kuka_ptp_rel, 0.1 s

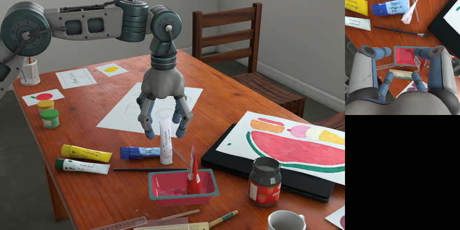R joints 59 44 35 65 -2 81 55, 46 -595 195, 1 2 -100, -92 -40 -1, 82, tips 0 -51 158, 50 0 157, 0 51 157, -50 0 157. Torso joints 513. Camera -757 -203 686, 79 -41 -46, -47 -88 -1

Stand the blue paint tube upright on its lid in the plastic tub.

PTP_REL {A1 -2.54, A2 1.03, A3 -1.39, A4 2.82, A5 -0.70, A6 -0.86, A7 1.34}
GRIP(82.3)
